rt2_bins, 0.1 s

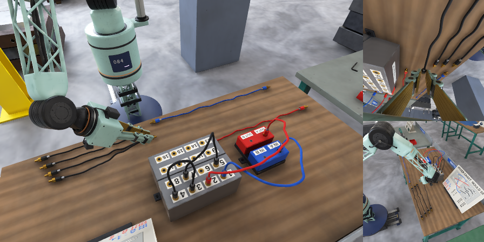R 828 -50 90, -12 64 -76, -98 -19 -1, 16. Base. Camera 1355 -116 721, -63 26 -73, 41 91 -3

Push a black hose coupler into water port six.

0 135 135 140 107 121 143 254 128 128 128
